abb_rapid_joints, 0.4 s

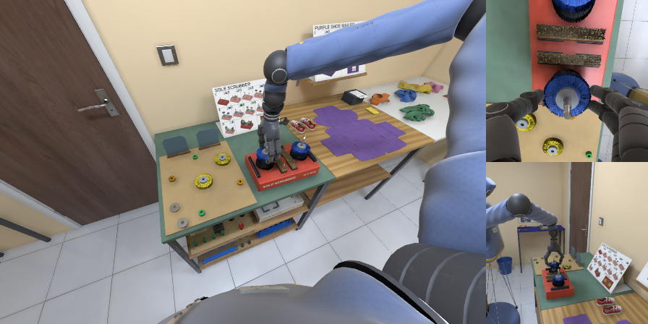R joints 118 43 -123 121 -69 10 -24, 657 -242 920, 0 0 -100, -99 -13 0, 80, tips 0 -52 176, 15 50 178, -15 51 178. Torso joints 637. Head -12 47. Camera 134 -23 1452, 67 -14 -73, -21 -98 0
MoveAbsJ [117.6,43.0,-122.7,120.6,-68.9,10.1,-23.6], vmax, fine, tool0;
g_MoveTo 80.4;
Set_thumb [0.0,-52.0,176.4];
Set_index [15.2,50.3,178.1];
Set_middle [-15.2,51.3,178.1];
Set_torso [636.9];
Set_head [-12.0,46.9];

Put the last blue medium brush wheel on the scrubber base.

MoveAbsJ [115.9,42.9,-123.4,120.5,-67.8,8.2,-23.6], vmax, fine, tool0;
g_MoveTo 65.7;
Set_thumb [0.0,-36.0,174.4];
Set_index [15.2,37.4,177.1];
Set_middle [-15.2,37.3,177.1];
